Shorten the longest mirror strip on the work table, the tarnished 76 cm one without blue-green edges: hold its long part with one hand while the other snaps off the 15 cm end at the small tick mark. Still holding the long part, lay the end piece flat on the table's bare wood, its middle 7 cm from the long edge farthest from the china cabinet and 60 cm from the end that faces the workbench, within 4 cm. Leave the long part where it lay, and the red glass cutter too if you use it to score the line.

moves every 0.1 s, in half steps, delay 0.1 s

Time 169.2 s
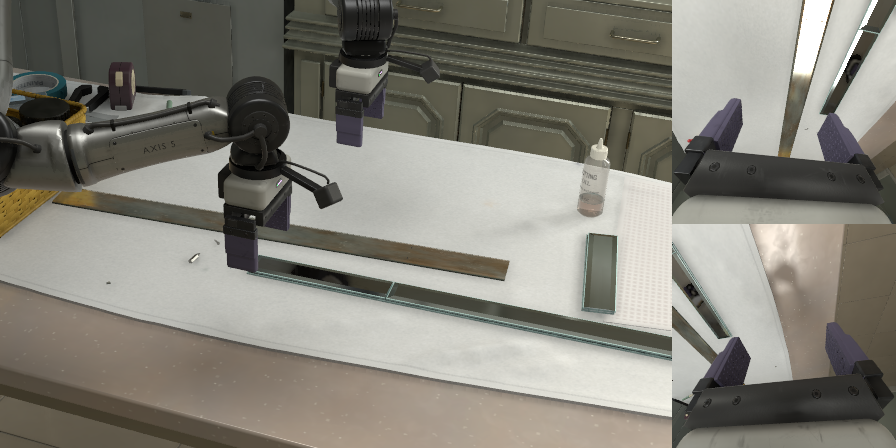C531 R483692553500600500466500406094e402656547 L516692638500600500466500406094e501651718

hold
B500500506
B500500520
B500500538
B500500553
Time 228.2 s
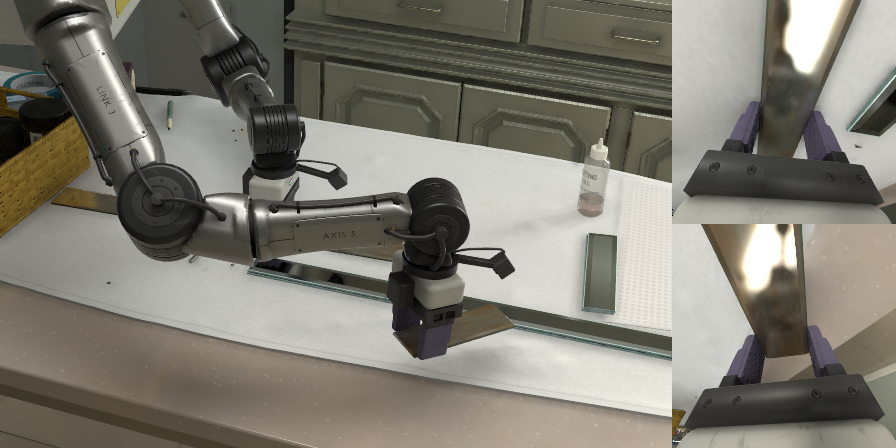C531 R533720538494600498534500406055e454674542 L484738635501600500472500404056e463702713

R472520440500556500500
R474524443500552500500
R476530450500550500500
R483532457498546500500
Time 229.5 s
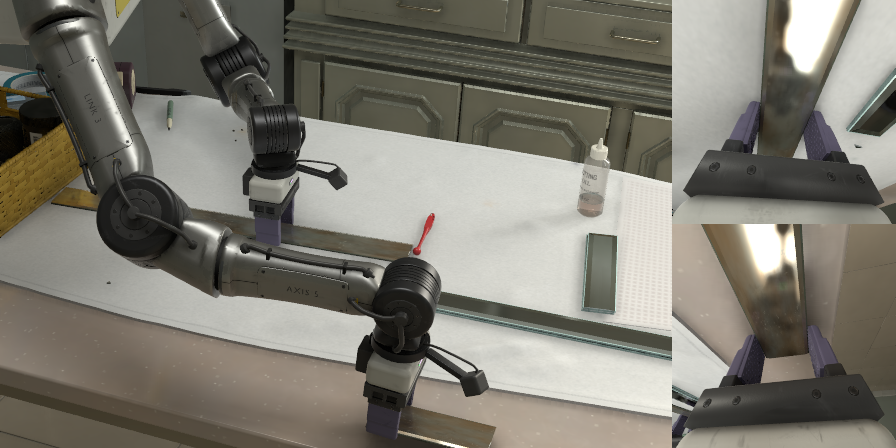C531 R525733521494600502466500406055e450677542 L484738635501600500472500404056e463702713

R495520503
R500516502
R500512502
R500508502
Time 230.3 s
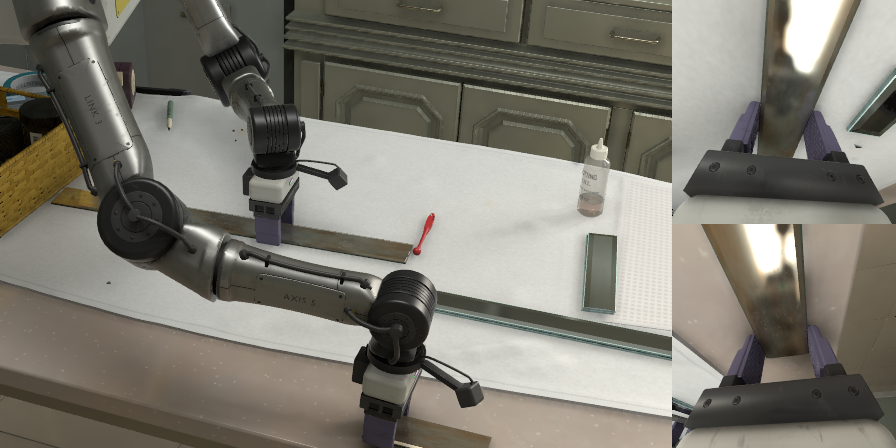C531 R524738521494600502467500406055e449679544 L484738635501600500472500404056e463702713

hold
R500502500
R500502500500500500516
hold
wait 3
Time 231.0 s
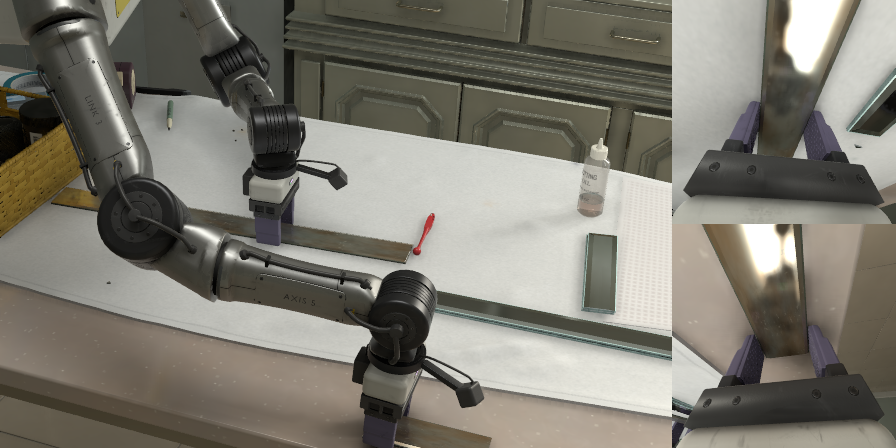C531 R524738521494600502467500406062e449679544 L484738635501600500472500404056e463702713

hold
R498498498
R498486500500500498500
R500470502
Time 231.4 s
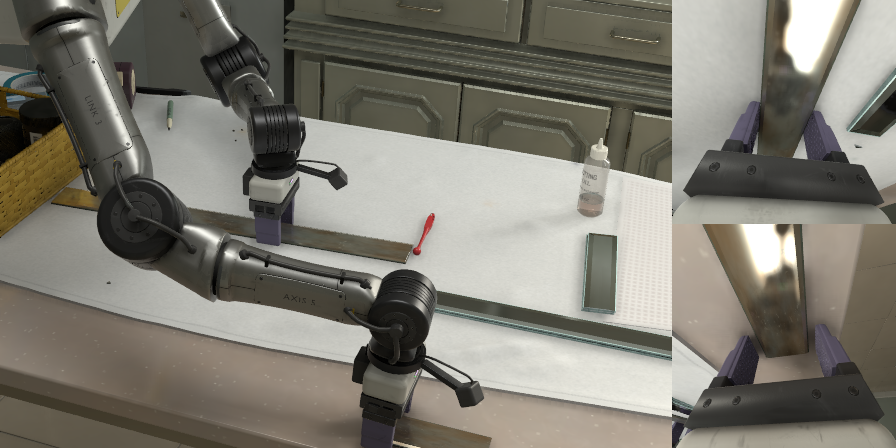C531 R524738521494600502467500406071e449679544 L484738635501600500472500404056e463702713

R495450503498500498500
R491436504498500498500
R477428509498500498500
R467426517499500496500
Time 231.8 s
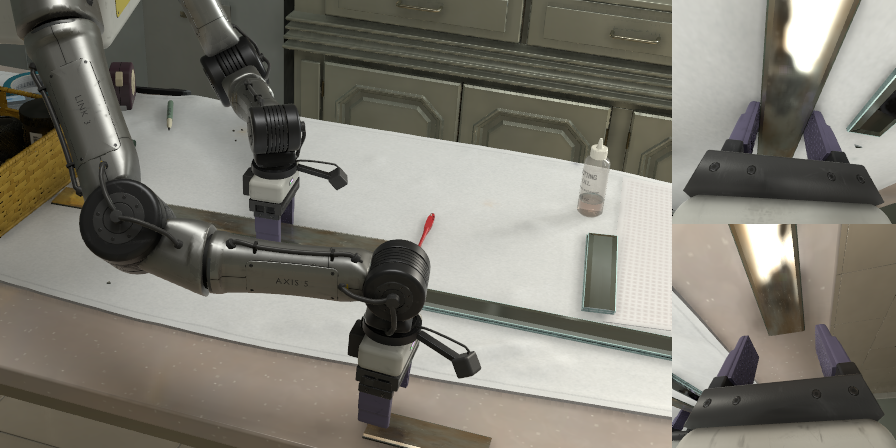C531 R522727522496600501467500406071e445678540 L484738635501600500472500404056e463702713

R454430522499500496500
R447438525
R445450527500500498500
R447462527500500498500e441482472
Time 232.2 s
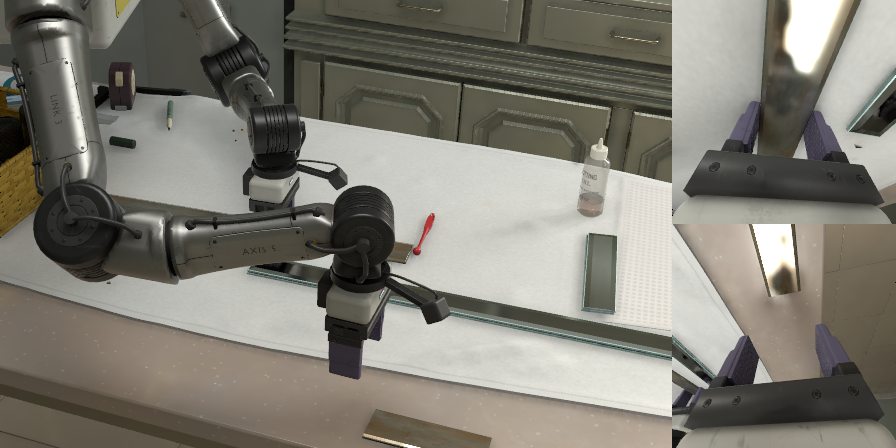C531 R511711528499600500467500406071e430676533 L484738635501600500472500404056e463702713

R454474522500500498500e450472468
R467482517e464476476
R483492511
hold
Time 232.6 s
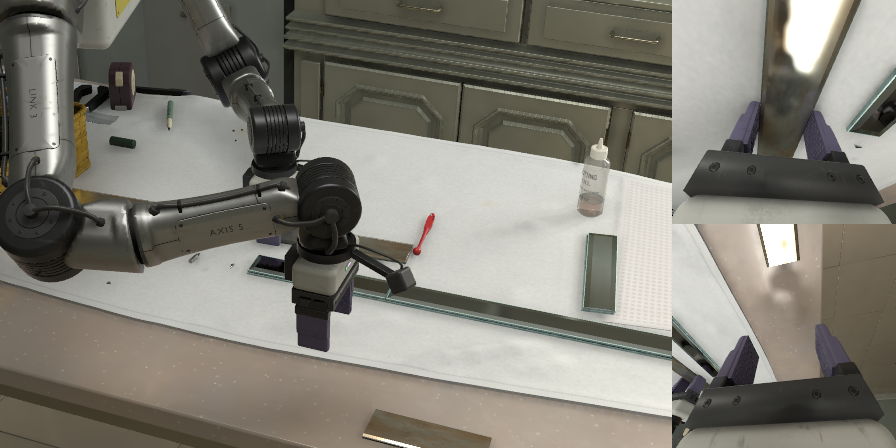C531 R503707531501600500467500406071e422671528 L484737635501600500472500404056e463702713

hold
hold
L500500500500500500516
hold
hold
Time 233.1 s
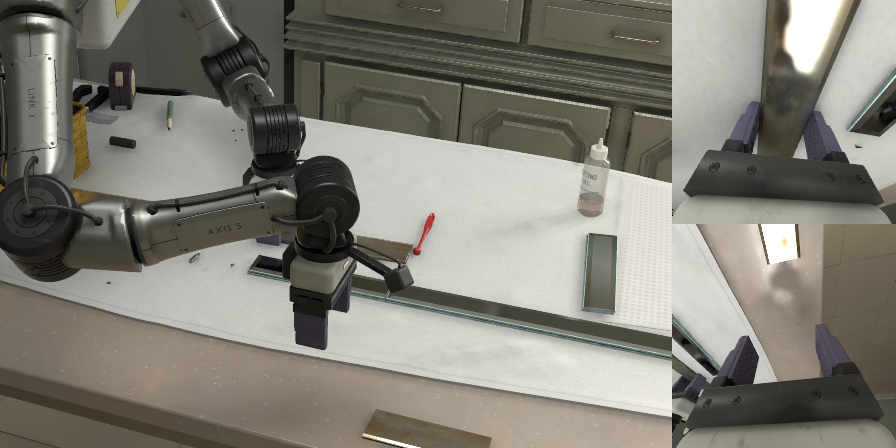C531 R503707532500600500467500406071e422672528 L484738635501600500472500404056e463702713

hold
hold
hold
L500494500
L500482500
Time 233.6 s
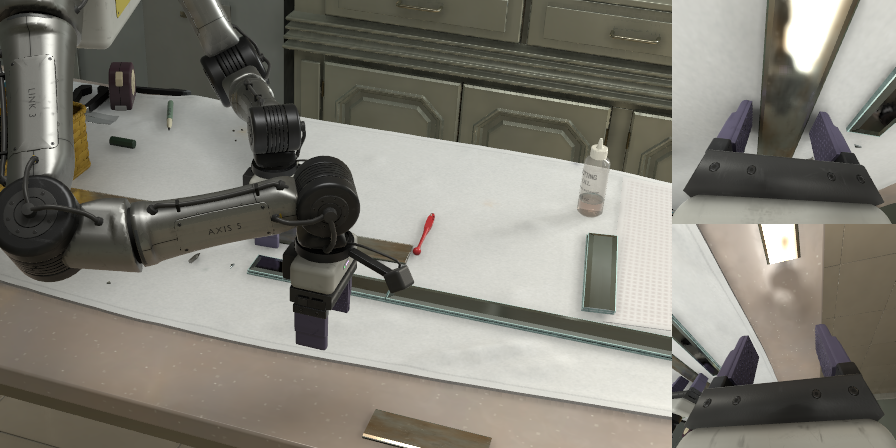C531 R503707531500600500467500406071e422672528 L484737635501600500472500404072e463702713

L502470498500496500500
L508462500500492500500
L516460500500484500460e512492492
L529464500500472500460
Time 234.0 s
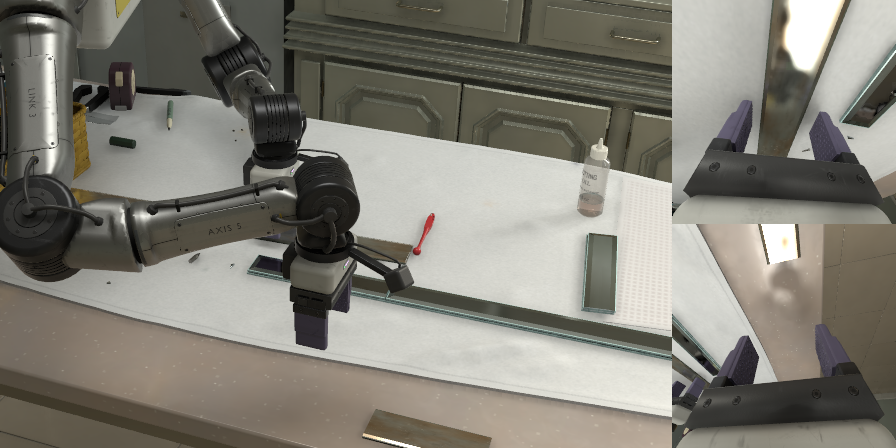C531 R503707531500600500467500406071e422672528 L484732635501600500475500403072e464702713

L537468498500466500460
L542474497500464500500
L544478496500464500500
L546484498500464500460
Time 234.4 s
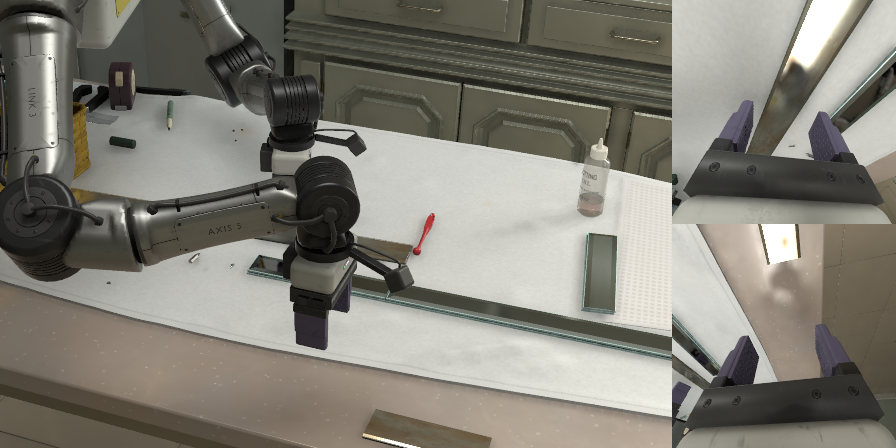C531 R503707531500600500467500406071e422671528 L493724635500600500501500400061e466700708

L548486498500464500463
L550490497500464500500
L550492495500464500500
L550492497500464500500
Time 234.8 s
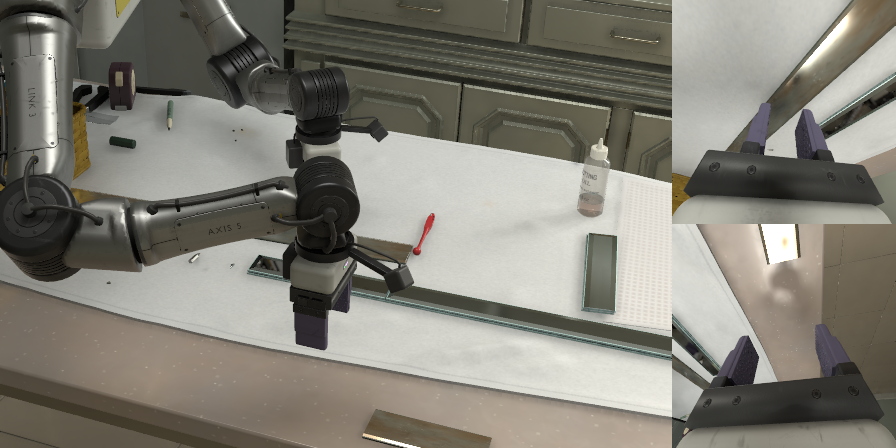C531 R503707532500600500467500406071e422671528 L502722634500600500525500403029e467699705

L550494497500464500500
L550496497500464500500
L550500497500464498500
L550500497500464498500e518484482
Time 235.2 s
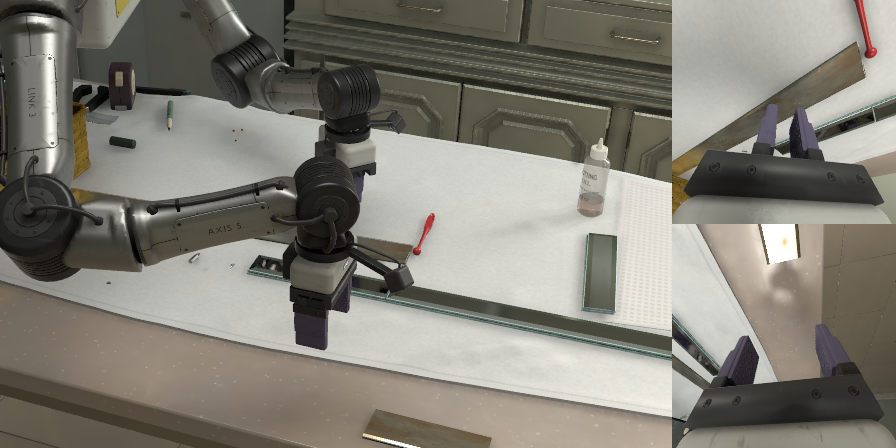C531 R503707532500600500467500406071e422671528 L513721633499600500550500413019e470696699

L550502497500466500500e520482482
R500500500 L550502497500466500500e519480480
L548504496500464500500
L548508496500464498500
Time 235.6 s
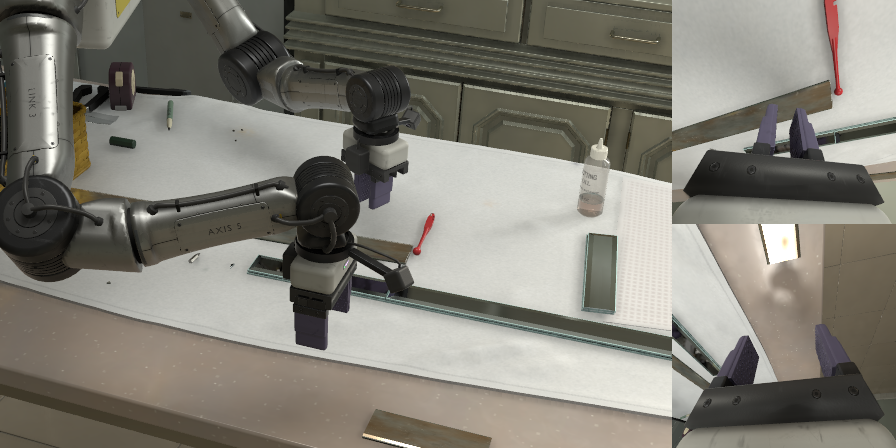C531 R503707532500600500467500406071e422671528 L523721633499600500570501429019e473692695

L548512496500464498500
L548514496498464500500
L546516496498464500500e529472488
L544522496500464500500e532470493
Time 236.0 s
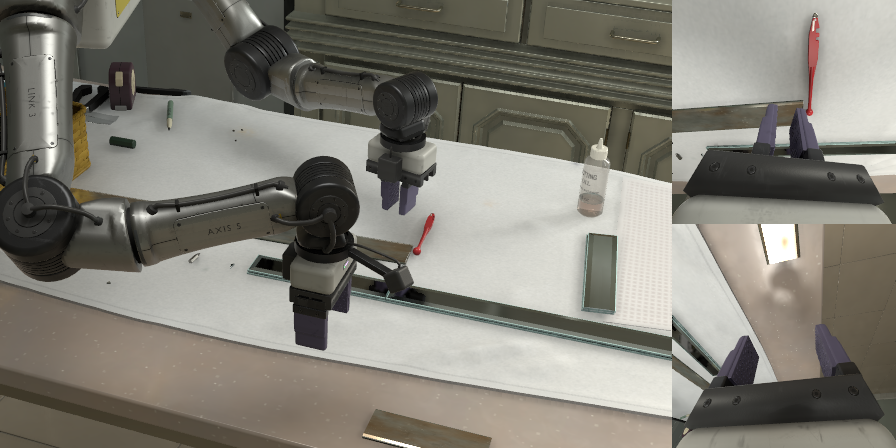C531 R503707531500600500467500406071e422671528 L534723632500600500587500451019e477687690

L539528499500470498500e523474487
L527532498500480500500
L515530497500488500500
L508528500
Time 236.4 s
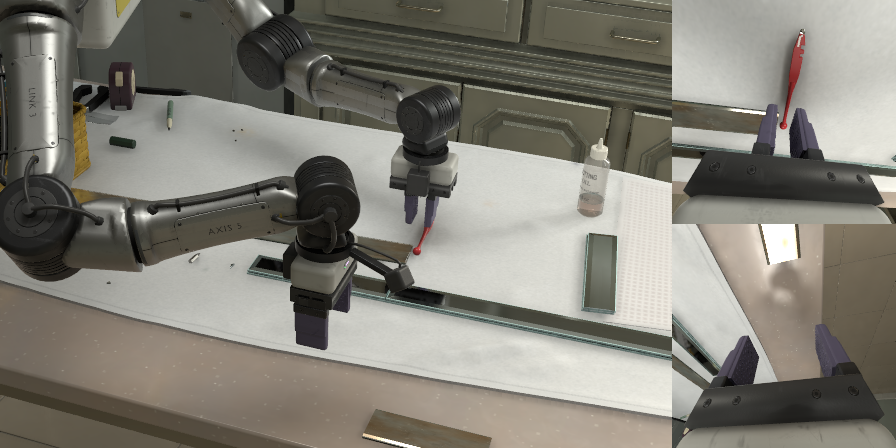C531 R503707531500600500467500406071e422671528 L542730631499600500596501472019e482681686

L504518501
hold
hold
L500500498
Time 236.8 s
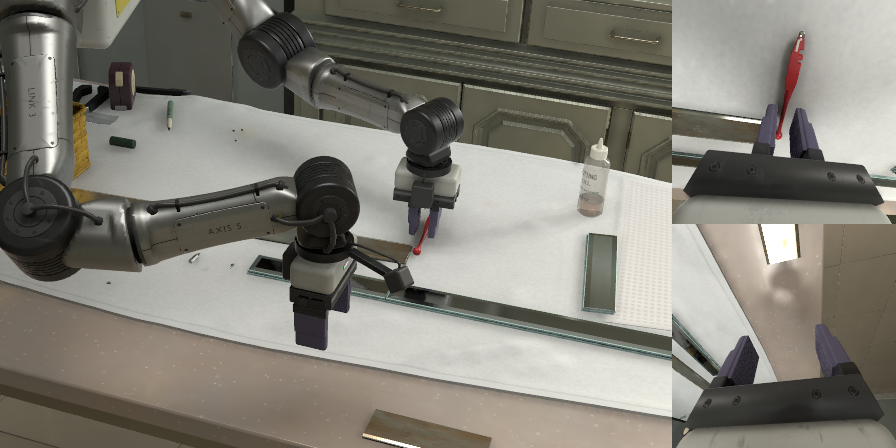C531 R503707531500600500467500406071e422671528 L543733631500600500596500473019e482681686

hold
hold
L500510500
L500522498
L500524498
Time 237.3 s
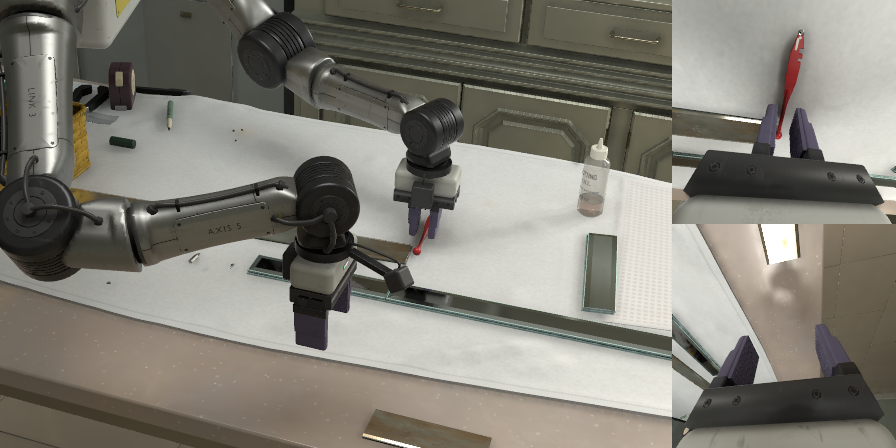C531 R503707531500600500467500406071e422671528 L543735631500600500596500473019e482680685

L500516498
L500508500
hold
L500502500500500500490
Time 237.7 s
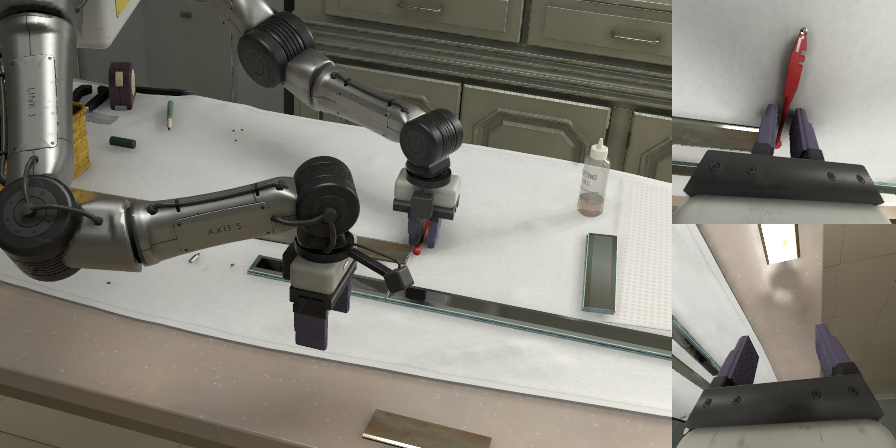C531 R503707531500600500467500406071e422671528 L543738631500600500596500473019e482680684

L500502500500500500490
L500502500500500500490
hold
hold
L500502502500500500495
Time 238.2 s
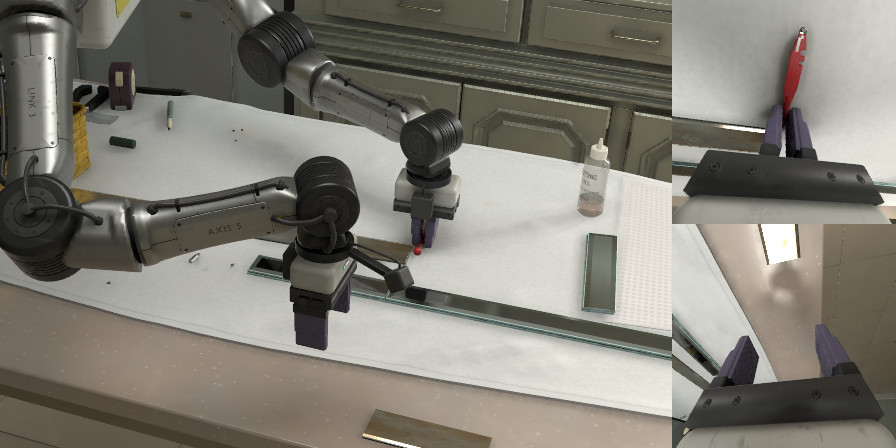C531 R503707531500600500467500406071e422671528 L543738631500600500596500472009e483680684

hold
hold
hold
hold
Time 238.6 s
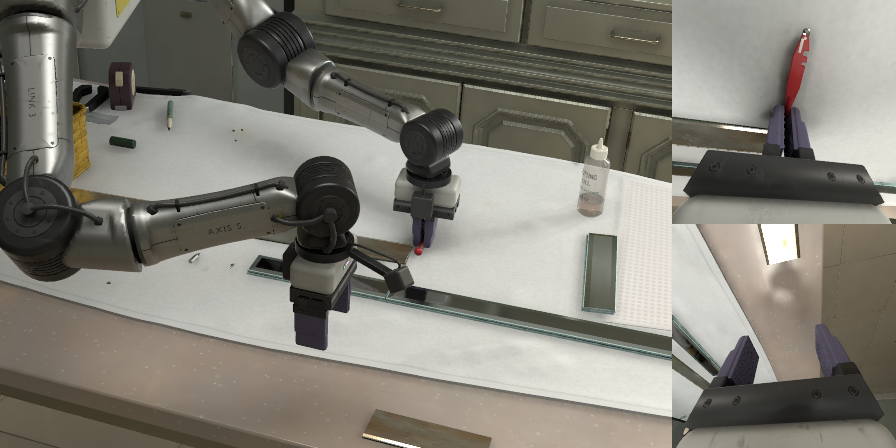C531 R503707531500600500467500406071e422671528 L543738631500600500596500472005e482680685

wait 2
L500494500
L500486500
L498478502
L497470505500504500500
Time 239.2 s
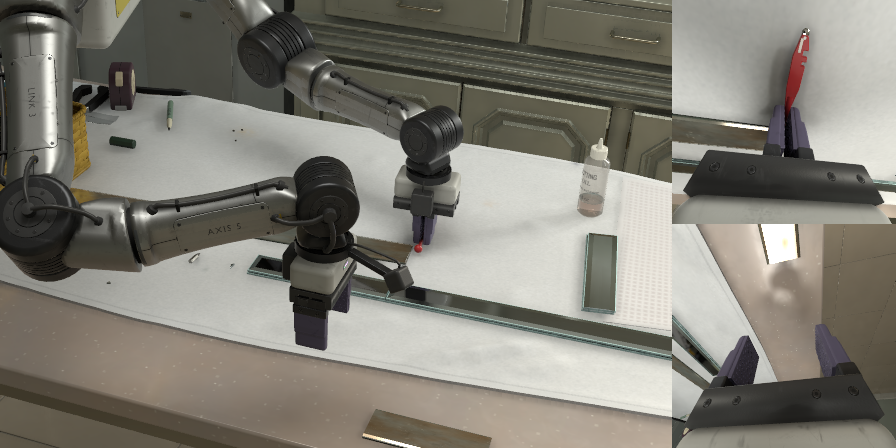C531 R503707531500600500467500406071e422671528 L543736631500600500596500473005e482680685

L493462515500516500500
L486456524500526500500
L477458538500534500500
L469462546500538500500
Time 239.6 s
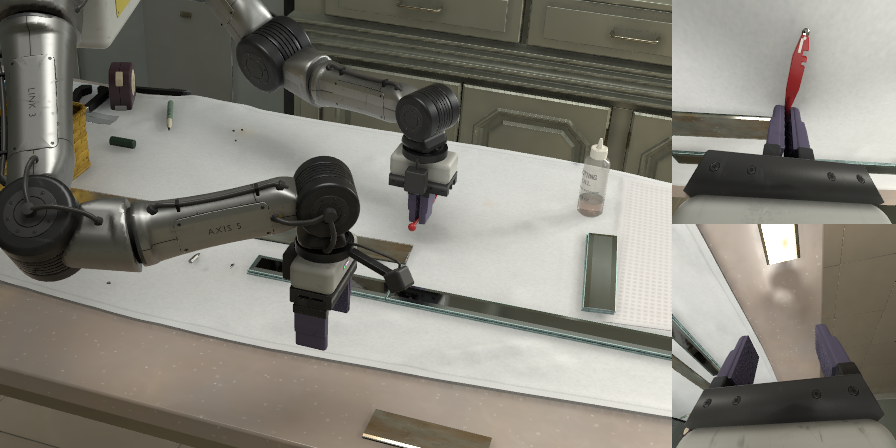C531 R503707531500600500467500406071e422671528 L541727635500600500592500460005e481684690

L463468553500538502500e491532566
L463474555500538502500
L464480558502540500500
L463482557502540500500
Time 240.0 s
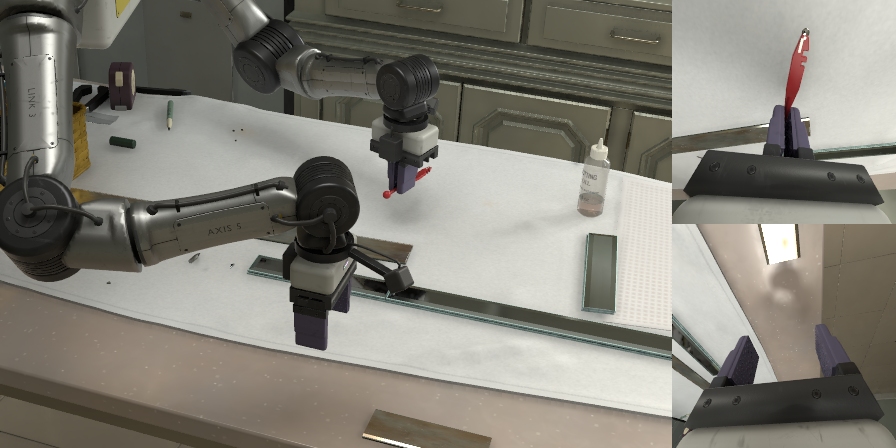C531 R503707531500600500467500406071e422671528 L533721646500600499577499436005e479691703

L460484559500540502500
L460486559500538502500
L460490559502538500500e493508576
L460492559502540500500e507494590
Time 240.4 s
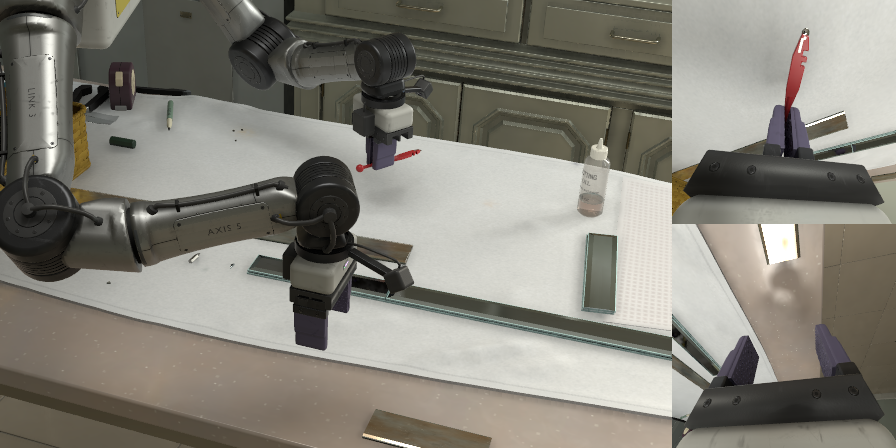C531 R503707531500600500467500406071e422671528 L523717660501600500552500414005e476695722

L460492559500540502500e515480600
L460492559500540502500e518470602
L460494559500538500500e518462600
L460496559500538500500e517456598
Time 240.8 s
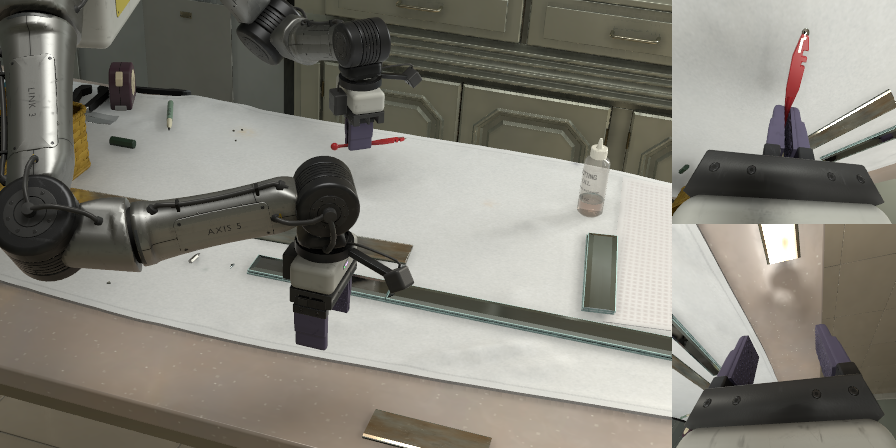C531 R503707531500600500467500406071e422671528 L515715672501600500525500403005e479690743

L458496558500540502500e515450596
L458498558500540502500e505456585
L458500558500538502500e489468575
L458500558500538502500e480474569
